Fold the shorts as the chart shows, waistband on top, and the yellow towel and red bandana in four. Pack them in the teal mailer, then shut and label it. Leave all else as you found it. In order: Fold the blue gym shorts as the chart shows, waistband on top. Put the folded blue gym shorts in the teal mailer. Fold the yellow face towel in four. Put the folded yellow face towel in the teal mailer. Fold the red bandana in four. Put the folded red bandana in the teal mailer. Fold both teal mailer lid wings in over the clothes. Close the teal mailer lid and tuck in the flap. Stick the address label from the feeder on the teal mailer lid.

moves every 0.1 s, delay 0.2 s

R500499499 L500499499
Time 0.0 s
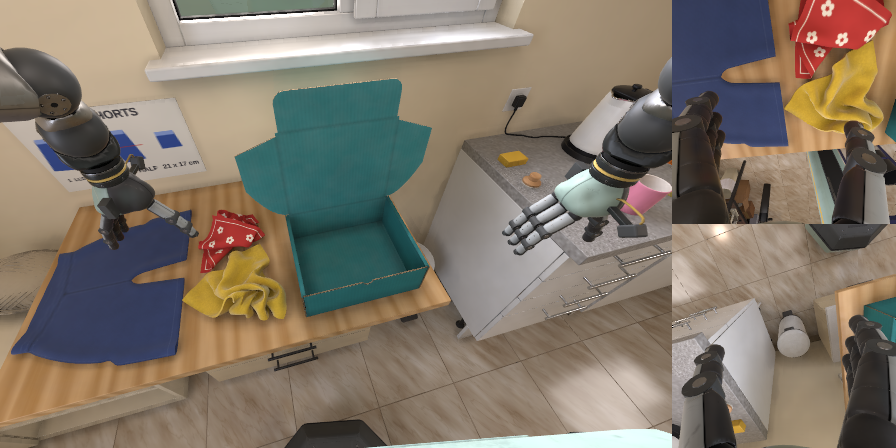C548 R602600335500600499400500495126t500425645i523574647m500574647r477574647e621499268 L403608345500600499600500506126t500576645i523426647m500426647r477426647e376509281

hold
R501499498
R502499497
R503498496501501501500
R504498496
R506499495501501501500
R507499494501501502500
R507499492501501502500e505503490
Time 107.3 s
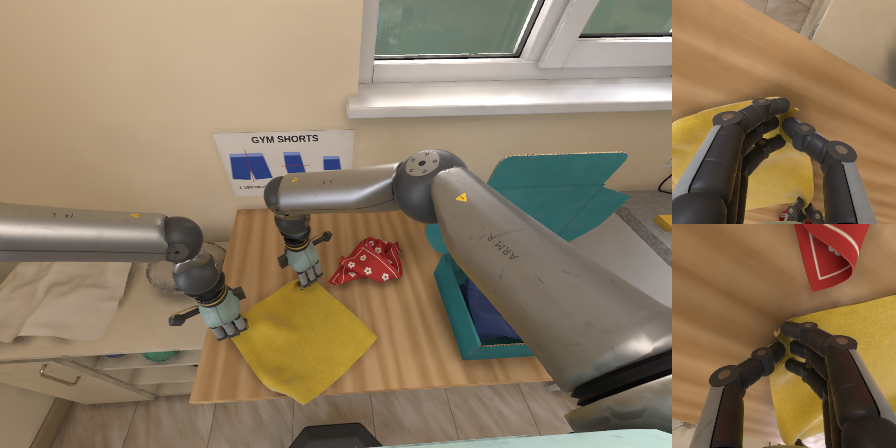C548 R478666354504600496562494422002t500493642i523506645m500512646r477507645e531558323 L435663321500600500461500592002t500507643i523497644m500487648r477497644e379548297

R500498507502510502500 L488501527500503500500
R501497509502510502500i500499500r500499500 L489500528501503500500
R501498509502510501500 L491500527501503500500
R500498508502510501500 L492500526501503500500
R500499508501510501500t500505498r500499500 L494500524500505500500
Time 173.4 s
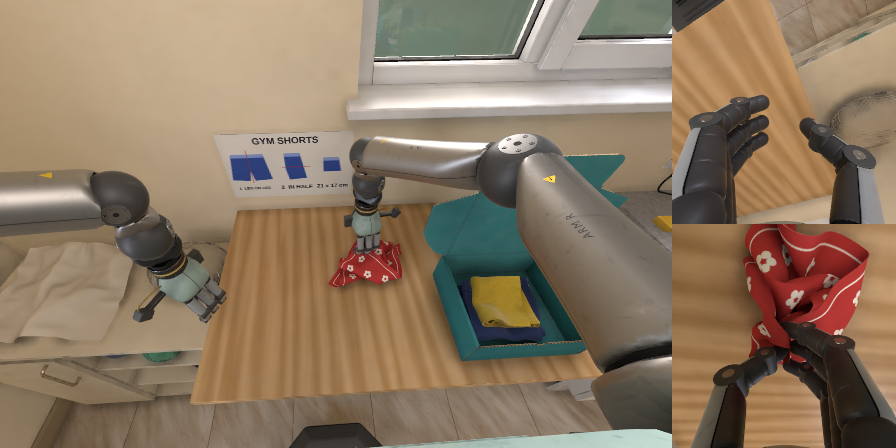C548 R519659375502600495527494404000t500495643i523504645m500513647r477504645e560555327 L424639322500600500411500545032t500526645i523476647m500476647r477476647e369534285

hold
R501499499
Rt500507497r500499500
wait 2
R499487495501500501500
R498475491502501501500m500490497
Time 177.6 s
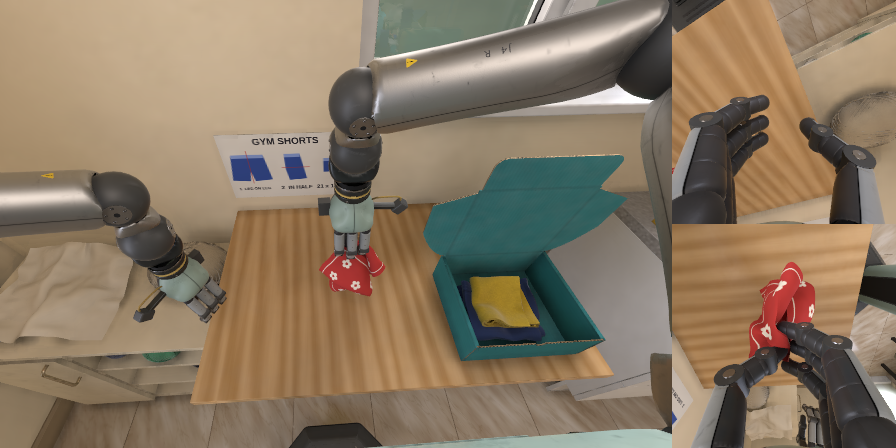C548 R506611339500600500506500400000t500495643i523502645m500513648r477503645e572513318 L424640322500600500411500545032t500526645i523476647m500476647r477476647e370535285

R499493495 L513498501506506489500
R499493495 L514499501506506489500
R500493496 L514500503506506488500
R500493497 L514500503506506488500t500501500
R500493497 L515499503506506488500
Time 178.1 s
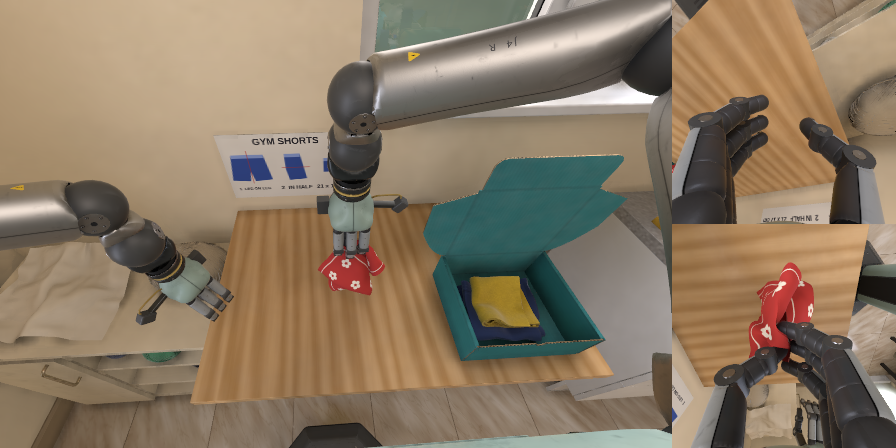C548 R505609338500600500506500400000t500495643i523502645m500513648r477503645e572512318 L429640324516598508416510553033t500526645i523475647m500475647r477475647e364538278

R500493496 L515499503506506489500
R500494495 L514499503506506489500
R500494495 L515500503506506488500i500499500m500499500r500499500
R500493496e498493497 L515500504507506488500
R500493496e497490495 L515499504507506488500
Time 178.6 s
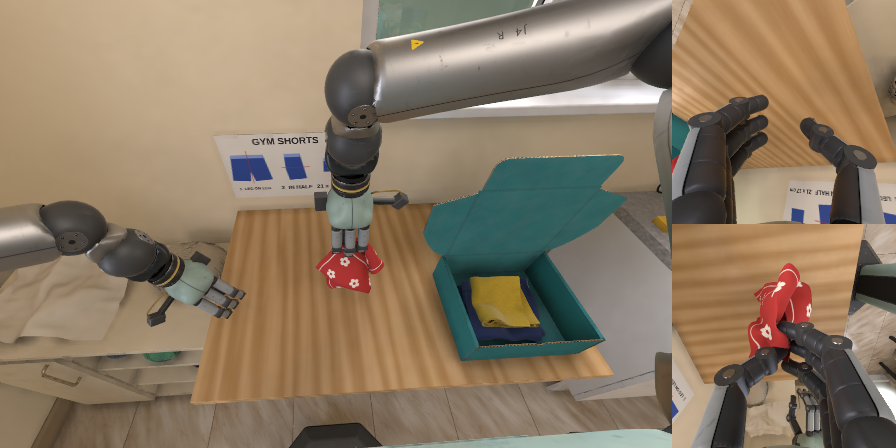C548 R504605336500600500506500400000t500495643i523502645m500513648r477503645e572510317 L437640326538591514426521564034t500527645i523475647m500475647r477475647e359544269

R500493496e496490495 L516499503506506488500
R500493496e497491496 L516500504506506489500t500501500m500499500
R500493497e498493497 L516500504507506489500
R500494496e498496498 L517500504507506489500
R500493495 L517500504508503490500
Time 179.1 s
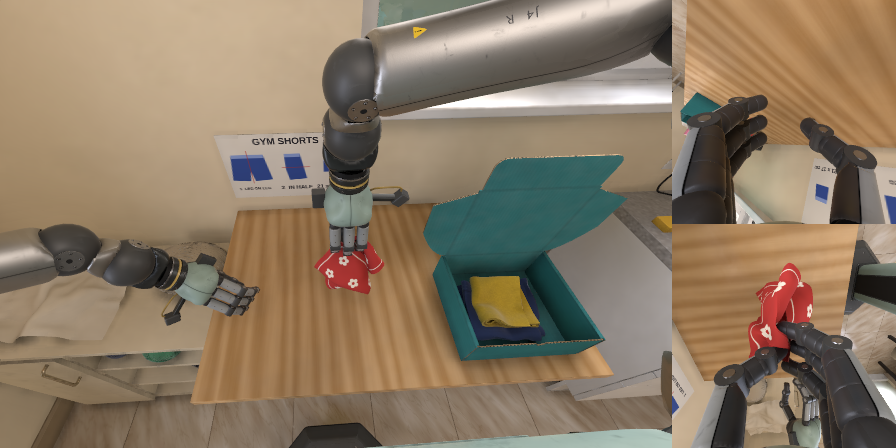C548 R504602335500600500506500400000t500495643i523502645m500513648r477503645e571506315 L446641329559578518440528575035t500527645i523474647m500474647r477474647e357549265

R499493496 L517500504509501492500
R500493496 L517501504510500493500
R500493496 L518501504510499493500t500501500i500499500r500499500
R500493496 L519501504510499493500
R500494496 L519502505510500493500
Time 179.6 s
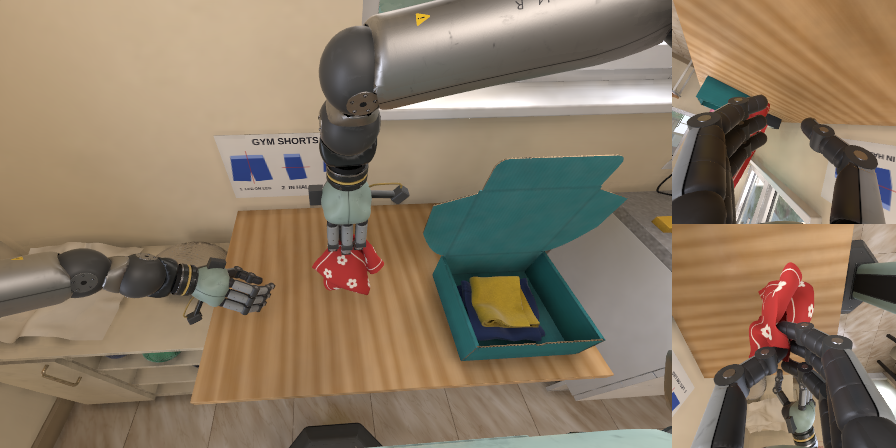C548 R503599333500600500506500400000t500495643i523502645m500513648r477503645e571503313 L455641332573564526449525582036t500528645i523474647m500474647r477474647e358554266

R500494496 L519503505510500493500
R500493496 L519502505510499493500i500499500m500499500r500499500
R500493496 L519502505510499492500
R500493496 L519503505510500492500
R500493496 L520504505510500493500
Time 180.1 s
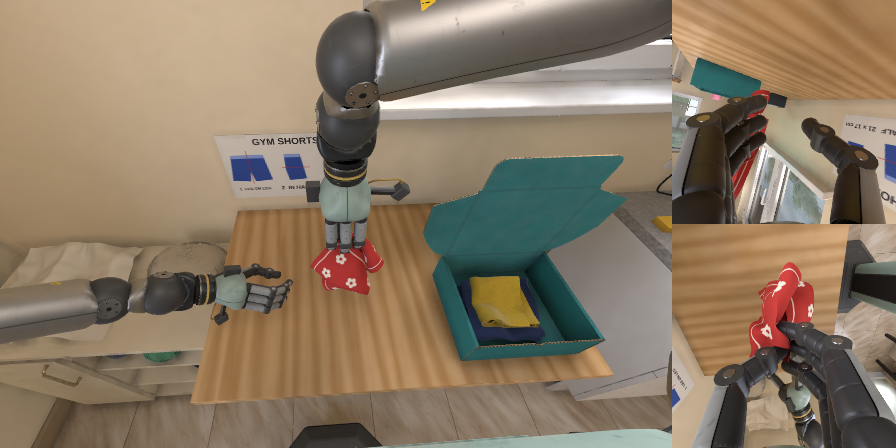C548 R502595332500600500506500400000t500495643i523502645m500513648r477503645e571502312 L466642335580547537451517586037t500528645i523473647m500474647r477473647e360562270

R500494496 L521504506511499493500t500501500
R500496497 L521503506511499493500
Rr500499500 L521504505510500493500
L521504506510500493500
L520503506509499494500
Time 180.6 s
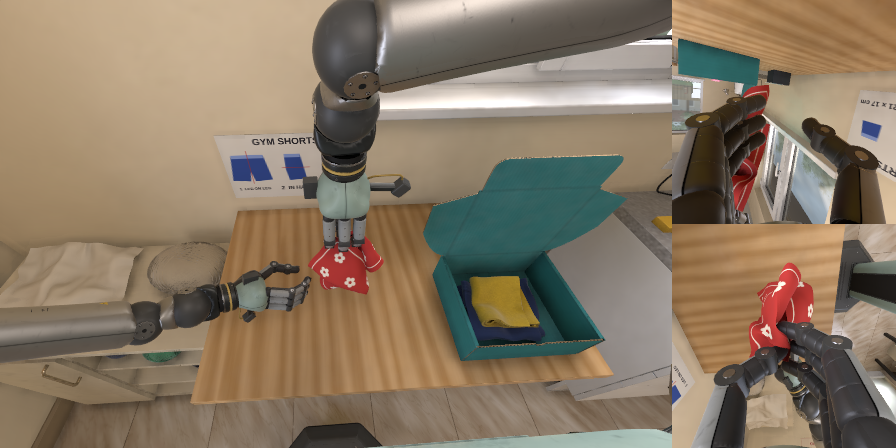C548 R501592330500600500506500400000t500495643i523502645m500513648r477503645e571500311 L477644339585527544453506588038t500529645i523473647m500473647r477473647e366573276

Ri500498500 L513502503506500496500
Rt500508497
Ri500499499 L501499499
Ri500499499
Rt500508496i500499499m500489496
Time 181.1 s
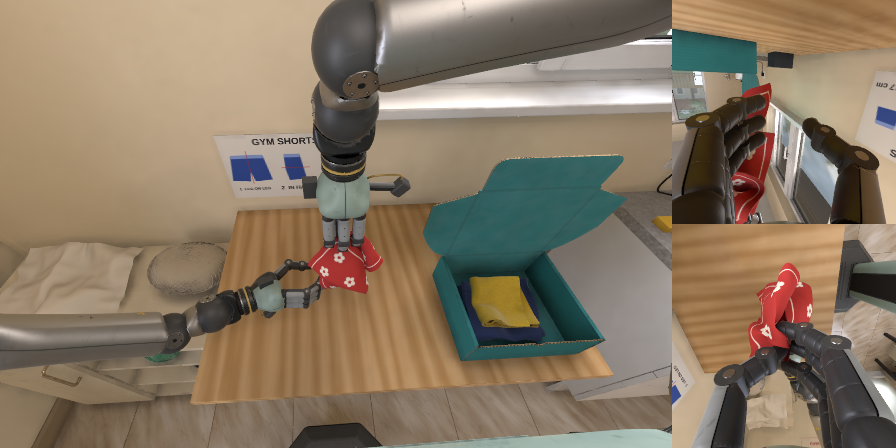C548 R501592330500600500506500400000t500495643i523502645m500513648r477502645e570500311 L484645342588514546453500588039t500529645i523473647m500473647r477473647e373583280

hold
hold
R502500500 L503499500
hold
R501499499
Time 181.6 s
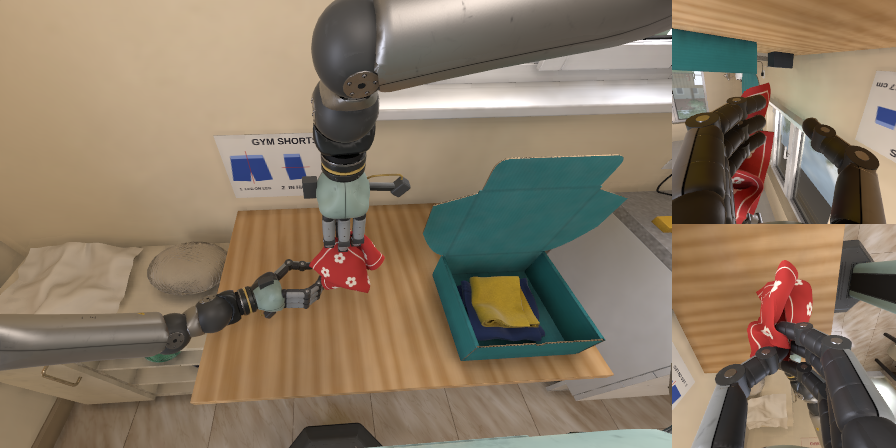C548 R501592330500600500506500400000t500496644i523501645m500513648r477502645e570500311 L485645342587514546453500588039t500529645i523473647m500473647r477473647e373583280

hold
hold
hold
hold
hold
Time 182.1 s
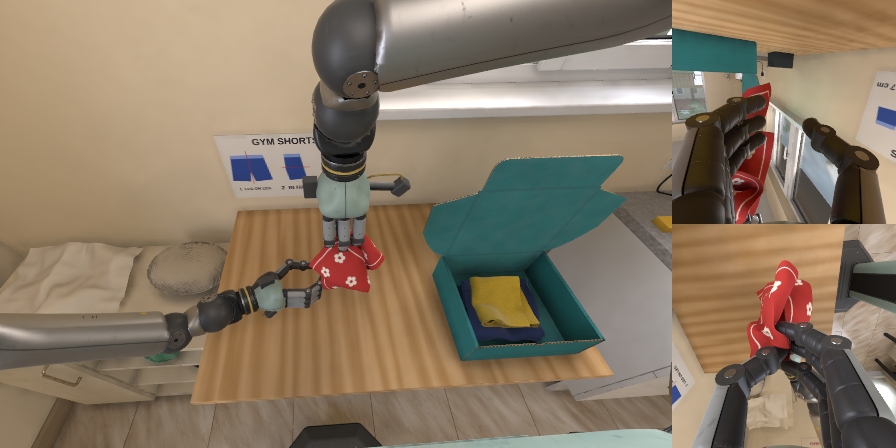C548 R501592331500600500506500400000t500496644i523501645m500513648r477502645e571500311 L485645342587514546453500588039t500529645i523473647m500473647r477473647e373583281

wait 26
R502499499500499500500
R505499502500492500500 L501499499500501500500
R509499505500485500500 L501500498
R511499507500482500500 L502500498500502500500
R511499506500482500500 L502499498500503500500
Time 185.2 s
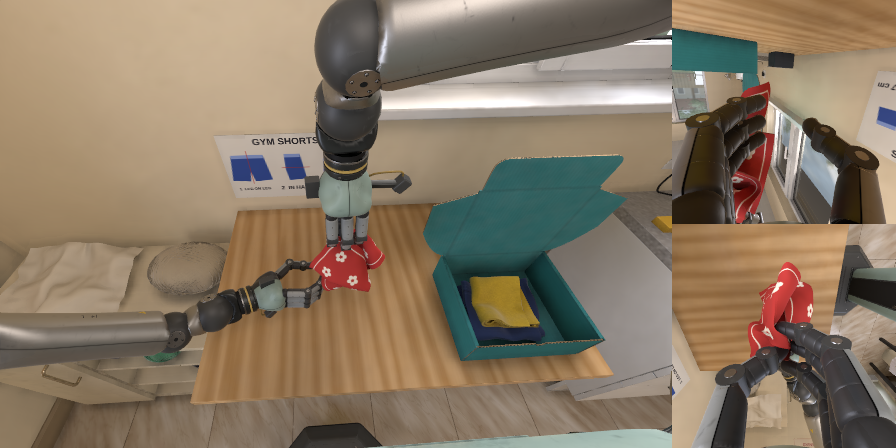C548 R502592332500600500514500401000t500496644i523501645m500513648r477502645e571500311 L485645342588514546454500589039t500529645i523473647m500473647r477473647e373583281

R510499506500482500500
R510499506500482500500e504496496 L501500498500502500500
R510499505500482500500e503495495 L501500498500503500500
R509498505501482500500
R509498505501482500500 L502499499501502499500
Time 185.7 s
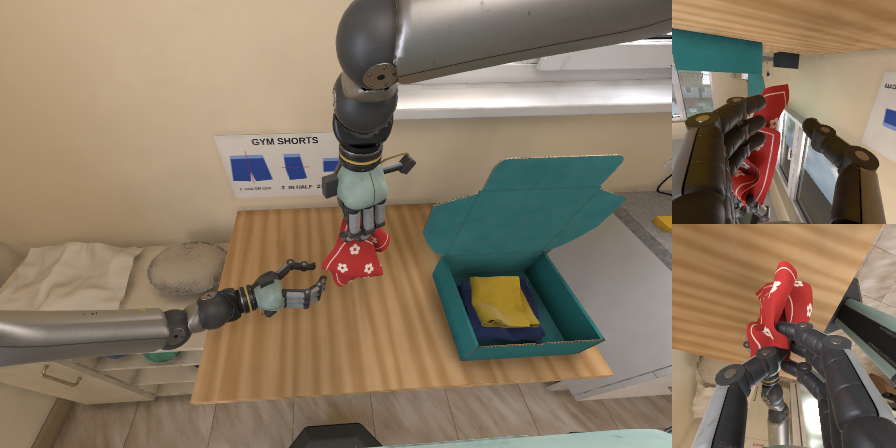C548 R508592336500600500547500412000t500496644i523501645m500513648r477502645e574499309 L485645341590514542458500591039t500529645i523473647m500473647r477473647e373582281

R509499505500482500500 L502499498501503499500
R509499505500481500500 L502499498500502500500
R509499505500481500500 L501499499500502500500
R508499504500482500500 L501499499500502500500
R507499503500482500500 L501499498500502500500
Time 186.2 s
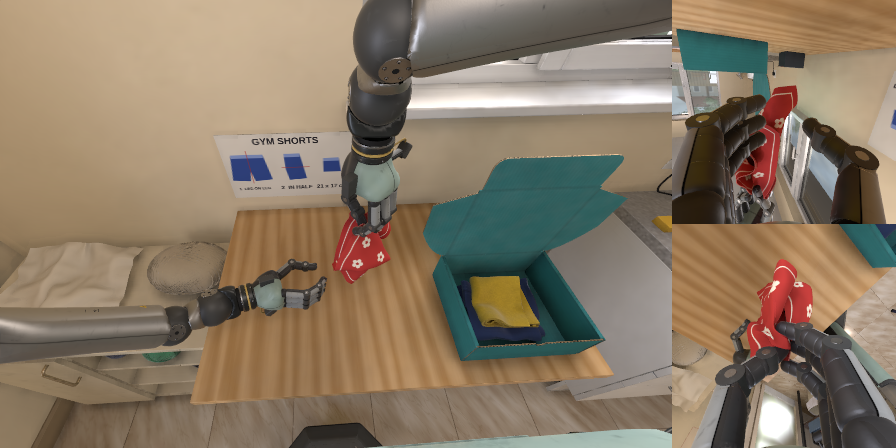C548 R512592339500600500575500434000t500496644i523501645m500513648r477502645e576497307 L486645341591513538461500592039t500529645i523473647m500473647r477473647e373582282

R508499503500482500500 L502500498500503500500
R508499503501482500500 L502500498500503500500
R507498502501482500500 L501500498500502500500
R507499502500482500500e499495497 L501499498500502500500
R506499502500482500500 L501499498501502500500
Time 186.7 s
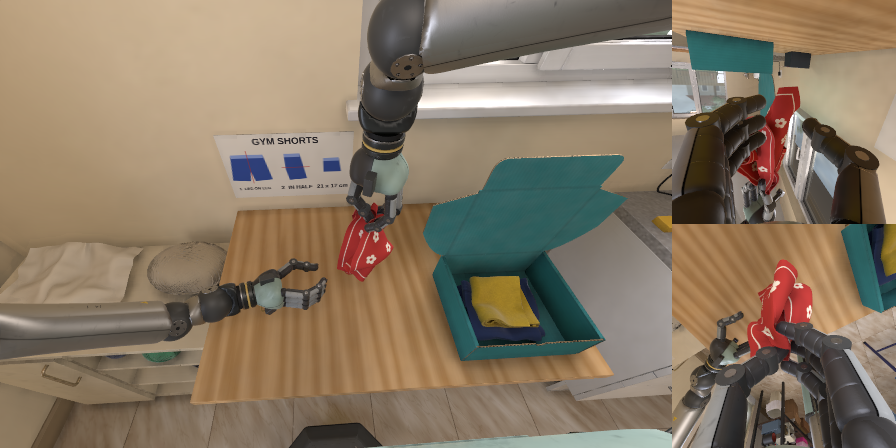C548 R516592341500600500593500463000t500496644i523501645m500513648r477502645e578496306 L486645340593512534466500594039t500529645i523473647m500473647r477473647e374582283

R506499502500483500500 L501499499501502500500
R507499502500483500500 L501500498500502500500
R507499502500482500500 L502499498500503499500
R506499502500483500500
R506499502500483500500 L502499499500502500500
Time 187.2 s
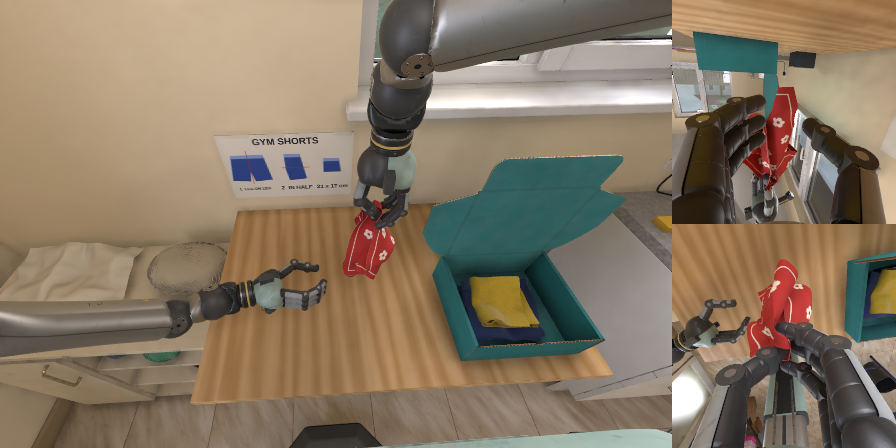C548 R519592343500600500600500497000t500496644i523501645m500513648r477502645e579494304 L486646340595512530470500595039t500529645i523473647m500473647r477473647e375582284

R506499501501483500500 L501500498500503500500
R506499501501482500500 L501500498
R506498501500482500500 L501499498500502500500
R506498501500483500500 L502499498500503500500
R505499501500483500500
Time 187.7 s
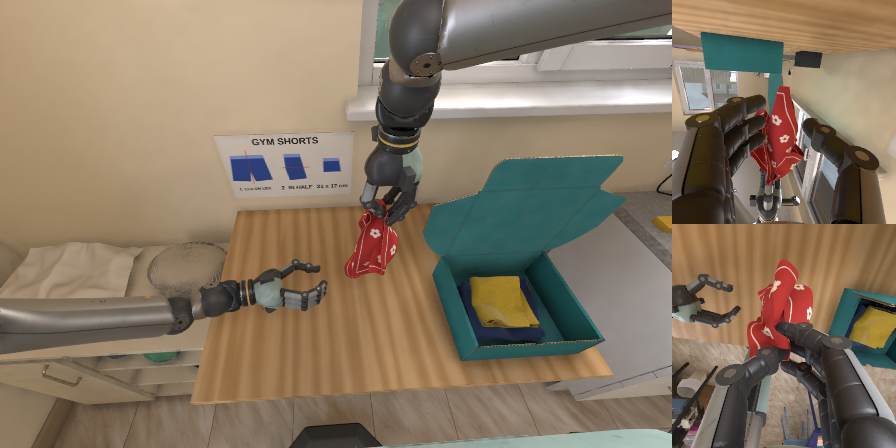C548 R522592345500600500595500531000t500496643i523501645m500513648r477502645e580493302 L487646339596511526474500596039t500529645i523473647m500473647r477473647e375582285

R505500501500483500500 L501499499500502500500
R505499501500482500500e502504502 L501499498501503500500
R505499500500482500500e503505503
R504499500500483500500 L501500498500502500500
R504499499500484500500 L501500498500502499500
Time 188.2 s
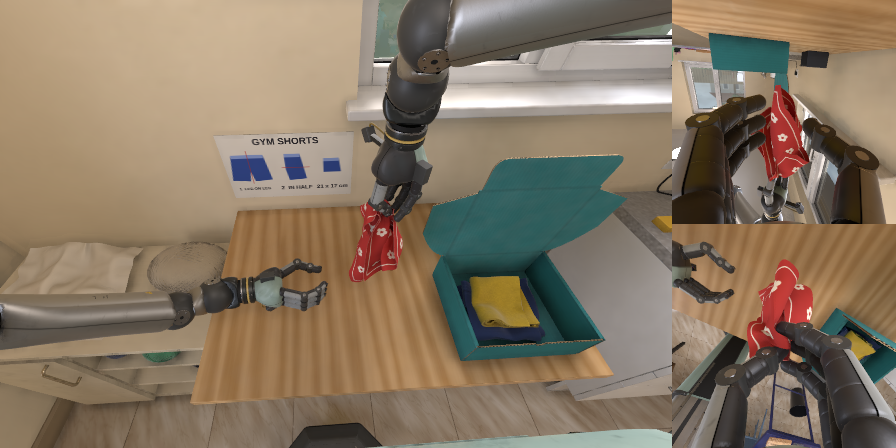C548 R524591346500600500580500561000t500496643i523501645m500513648r477502645e581492301 L487646339597511522478500598039t500529645i523473647m500473647r477473647e376581286

R502499499500490500500
L501499499500501500500
hold
L501499499
hold
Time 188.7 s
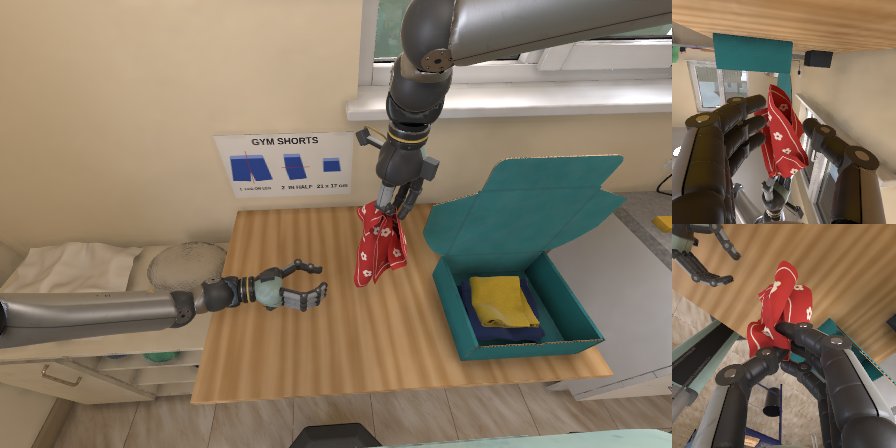C548 R525591346500600500567500574000t500496643i523501645m500513648r477502645e581492301 L487646339598510519481500598039t500529645i523473647m500473647r477473647e377582286

R501499498
L501499498
hold
L500499498
hold
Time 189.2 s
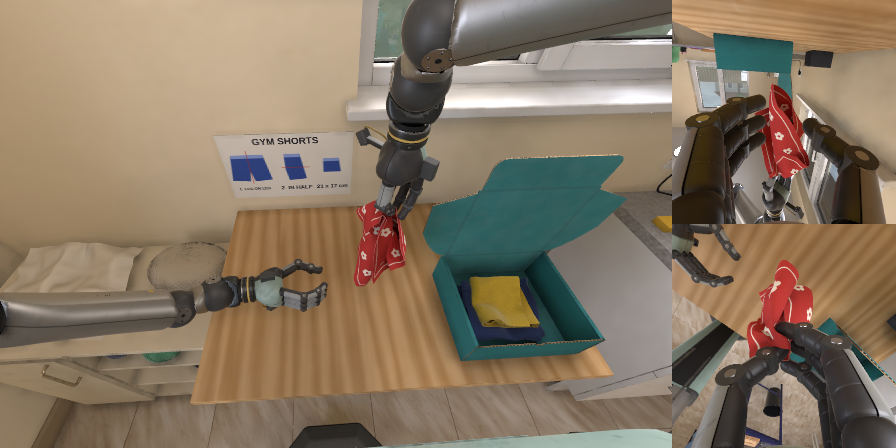C548 R525591346500600500567500574000t500496643i523501645m500513648r477502645e582492301 L488646338598510519481500598039t500529645i523473647m500473647r477473647e377581286

hold
hold
hold
hold
hold
hold
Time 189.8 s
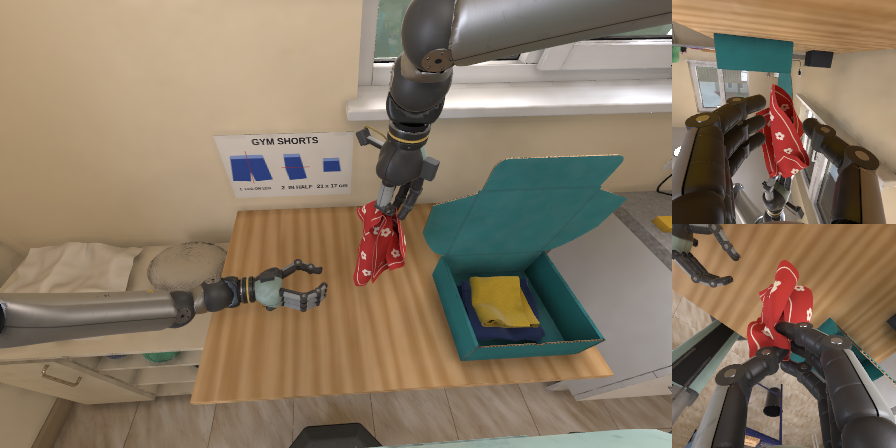C548 R525591346500600500567500574000t500496643i523501645m500513648r477502645e582492301 L487646338598510519481500598039t500529645i523473647m500473647r477473647e376581286

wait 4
L512500497i500501500m500501500r500501500
L524501496500501500500t500496499i500502499m500502499r500502499
L527501496t500499500i500502500m500502500r500502500e515506513
L524500497500501500500t500496500i500504500m500504500r500504500
L522500498500502500500t500501500i500499500m500499500r500499500
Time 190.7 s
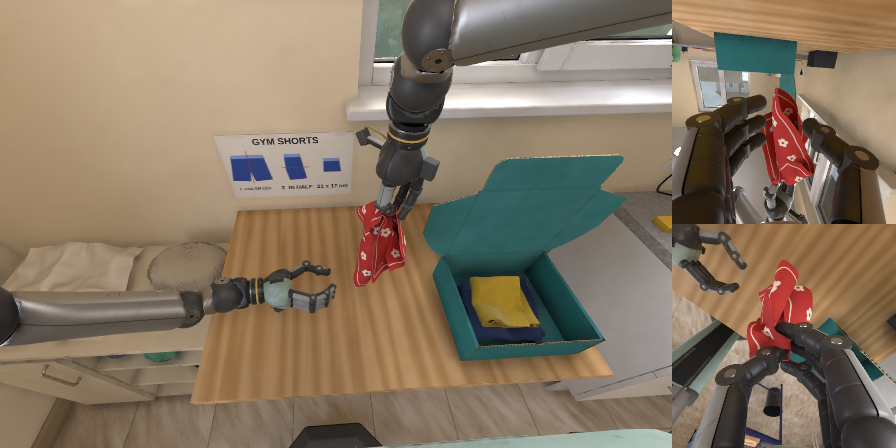C548 R525591346500600500567500574000t500496643i523501645m500513648r477502645e582492301 L494646337598510518482500598036t500528644i523474646m500474646r477474646e379583288

L519501498t500496500i500501500m500501500r500502500
L517501499t500499500i500501500m500501500
L515501500t500496500i500505500m500504500r500504500
L514500500t500499500i500501500m500501500r500501500
L512500501t500495499i500502499m500503499r500503499
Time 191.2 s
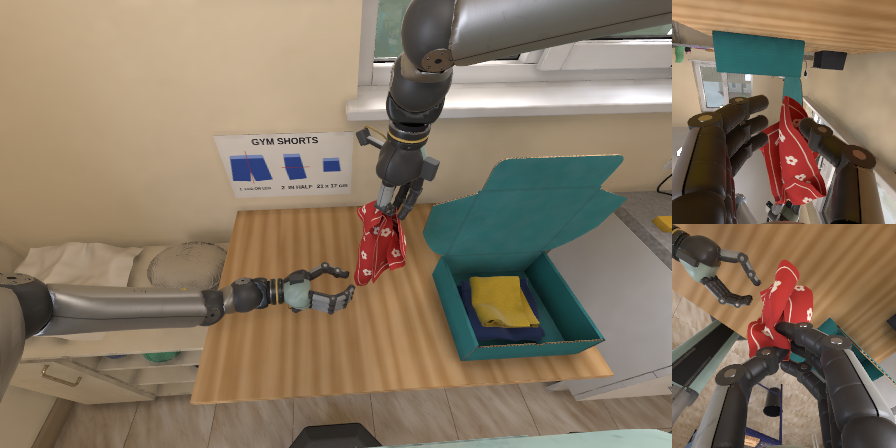C548 R525591346500600500567500574000t500496643i523501645m500513648r477502645e581492301 L505647336598510516484500599032t500525644i523476646m500476646r477476646e385586293

L511500501t500499500i500502500m500502500r500502500
L509501501i500501500m500501500r500501500
L505500501t500496499i500503500m500502500r500502500
Lt500499500i500501500m500501500r500501500
L500499499t500498500
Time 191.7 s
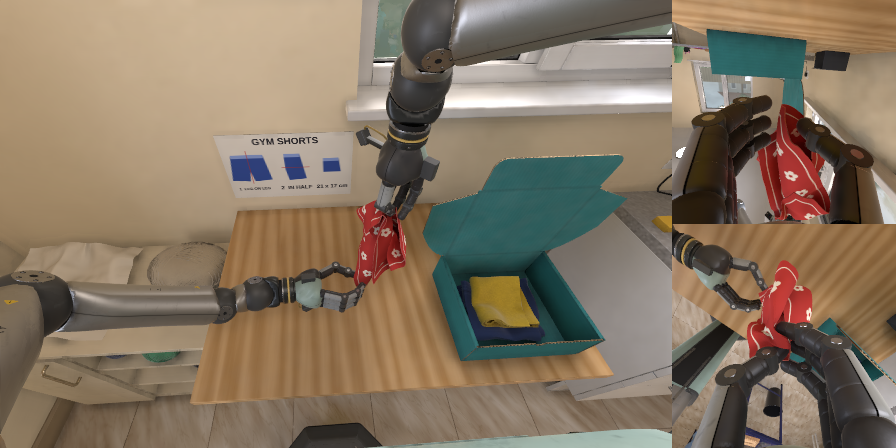C548 R525591346500600500567500574000t500496643i523501645m500513648r477502645e581492301 L510648337598510516484500599026t500523644i523479646m500479646r477479646e389588295

Lt500501501
Lt500499500
Lt500495499i500503500m500503500r500503500
Lt500500501i500499500m500499500r500499500
L499500499t500497500i500502500m500502500r500502500
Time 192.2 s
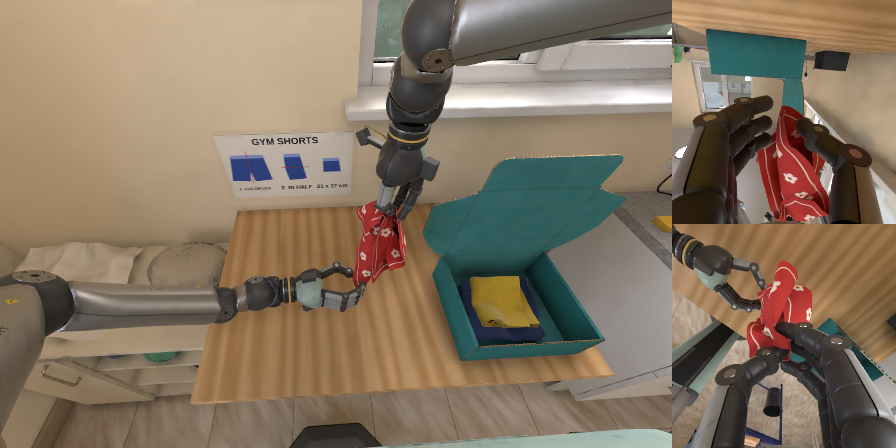C548 R525591346500600500567500574000t500496643i523501645m500513648r477502645e581492301 L511648338598510516484500599024t500521644i523480646m500480646r477480646e390588295

Lt500502501i500499501m500499501r500499501
L500499499
Li500499500r500499500
hold
Lt500501500
hold
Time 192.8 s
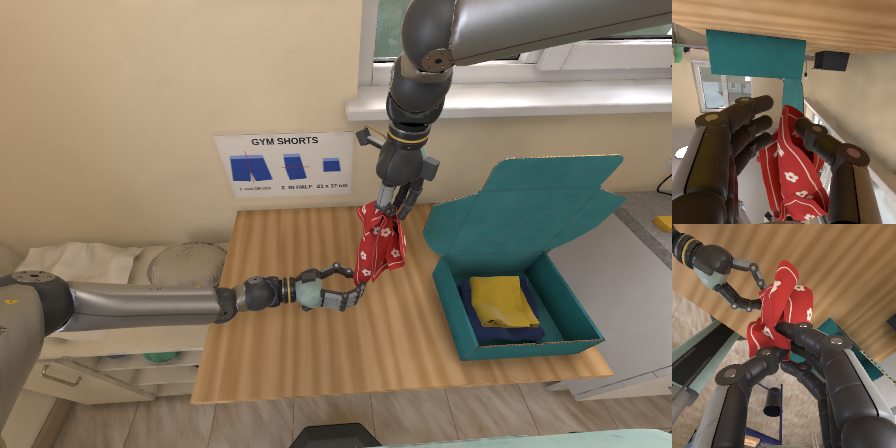C548 R525591346500600500567500574000t500496643i523501645m500513648r477502645e581492301 L510648338598510516484500599023t500520645i523480647m500480647r477480647e390588295

hold
hold
hold
hold
hold
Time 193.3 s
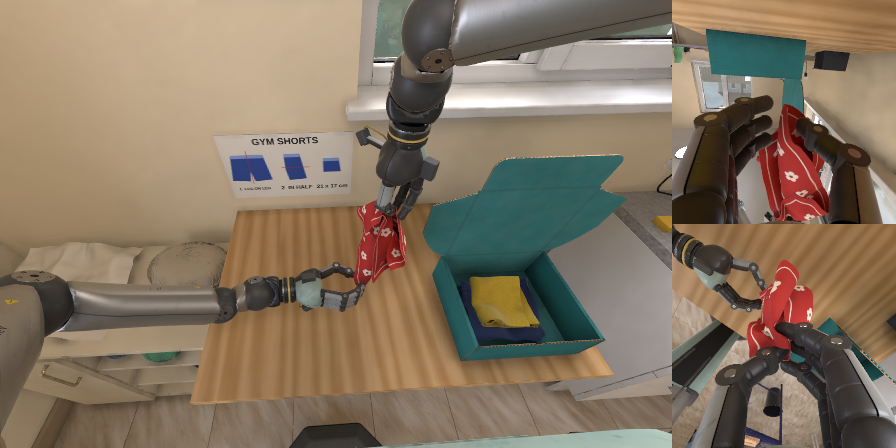C548 R525591346500600500567500574000t500496643i523501645m500513648r477502645e581492301 L510648338598510516484500599024t500521645i523480646m500480647r477480646e390588295

hold
hold
hold
hold
hold
hold
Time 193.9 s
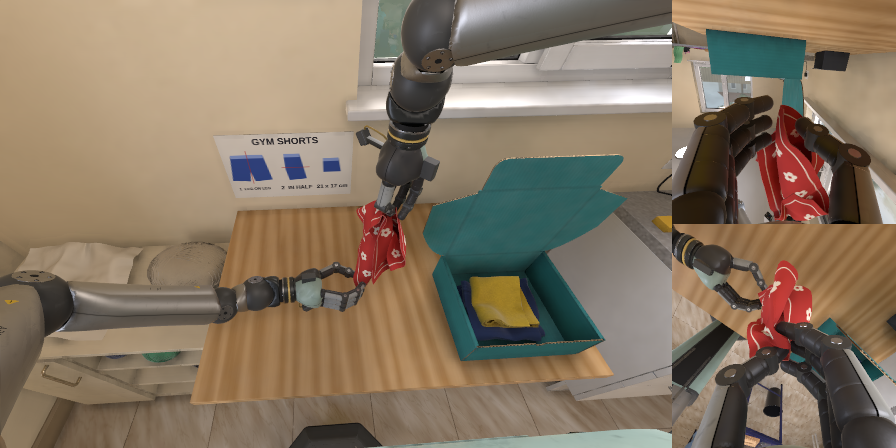C548 R525591346500600500567500574000t500496643i523501645m500513648r477502645e581492301 L510648338598510516484500599024t500521645i523480646m500480647r477480646e390588295

hold
hold
hold
hold
hold
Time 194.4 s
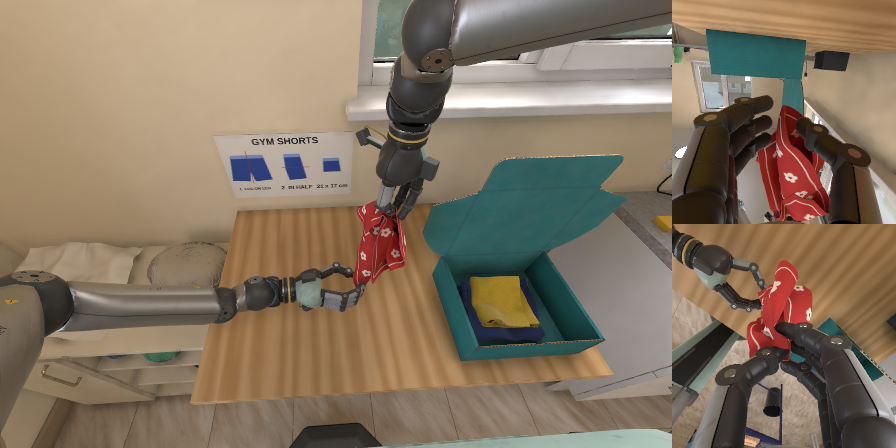C548 R525591346500600500567500574000t500496643i523501645m500513648r477502645e581492301 L510648338598510516484500599024t500521645i523480646m500480647r477480646e390588295

hold
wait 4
L502500500t500498500i500501500m500502499r500501500
L504500501t500498499
L505500500t500493498i500503499m500505499r500503499
L504499500t500498500i500502500m500503500r500502500
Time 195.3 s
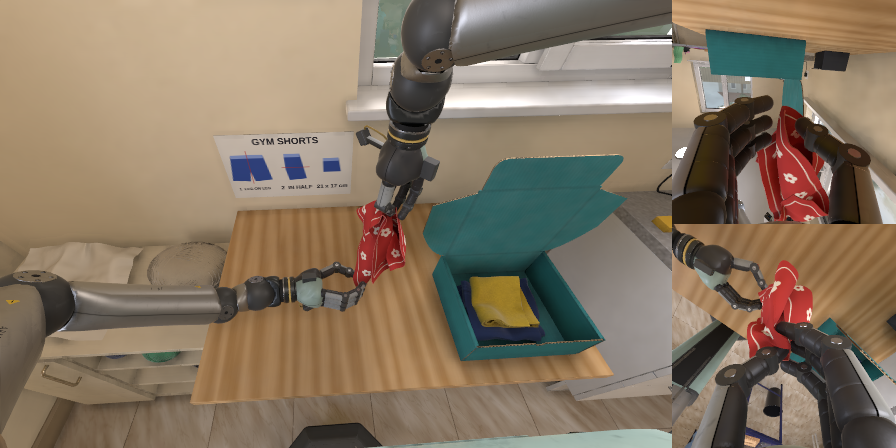C548 R525591346500600500567500574000t500496643i523501645m500513648r477502645e581492301 L511648338598510516484500599023t500521645i523480646m500480647r477480646e390588295

Lt500498500i500501500m500501500r500501500
Lt500494498i500504499m500503499r500504499
Lt500499500i500502500m500502500r500502500
Lt500501500i500499500m500499500r500499500
Lt500499500i500501500m500501500r500501500
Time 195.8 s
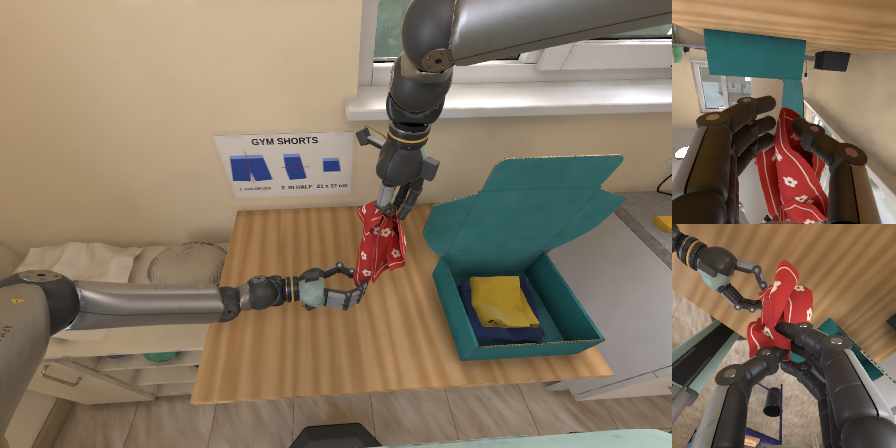C548 R525591346500600500567500574000t500496643i523501645m500513648r477502645e581492301 L512648338598510516484500599014t500515643i523484646m500484646r477484646e391589296

Lt500502502i500500501m500500501r500500501
Lt500502501i500499500m500499500r500499500
Lt500496499i500502500m500502500r500502500
Lt500499500i500501500m500501500r500501500
Lt500498500m500501500
Lt500494498i500503499m500503499r500503499
Lt500501500i500501500m500501500r500501500
Lt500499500
Lt500497499i500502500m500502500r500502500
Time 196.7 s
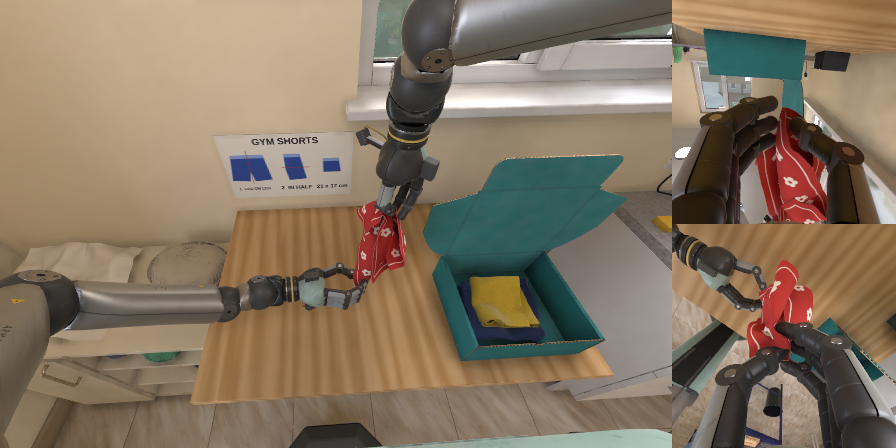C548 R525591346500600500567500574000t500496643i523501645m500513648r477502645e581492301 L512648338598510516484500599009t500513644i523486646m500486646r477486646e391589296

Lt500500501i500502500m500502500r500502500
Lt500499500i500501500m500501500r500501500
Lt500494498i500503499m500503499r500503499
Lt500502501i500499501m500499501r500499501
Lt500498500i500501500m500501500r500501500
Lt500503502i500499501m500500501r500499501
hold
Lt500496498i500503499m500503499r500503499
Lt500500501i500501500m500501500r500501500
Lt500496500i500504500m500504500r500505500
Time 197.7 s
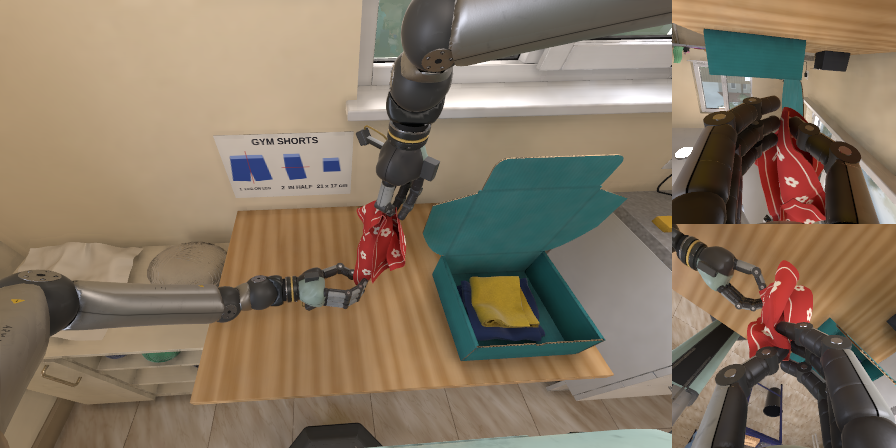C548 R525591346500600500567500574000t500496643i523501645m500513648r477502645e581492301 L512648338598510516484500599003t500511644i523488646m500490646r477488646e391589296

Li500504500m500504500
Lt500496500m500505500r500505500
Lt500496500i500505500m500505500r500505500
Lt500495500m500506499r500505500
Lt500495500i500504500m500507499r500505500
Lt500499500i500505500m500506499r500505500
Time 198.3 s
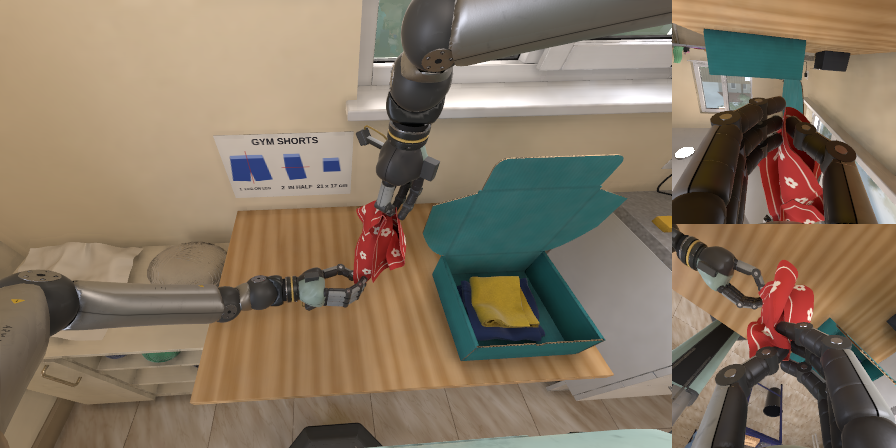C548 R525591346500600500567500574000t500496643i523501645m500513648r477502645e581492301 L512648338598510516484500599000t500509645i523493646m500492648r477494647e391589296

Lt500500499i500505500m500504498
Lt500494497i500501499m500507497r500502499
Lt500487495i500502498m500510496r500504498
Lt500482492i500504497m500512495r500506497
Lt500482491i500505497m500513494r500506497
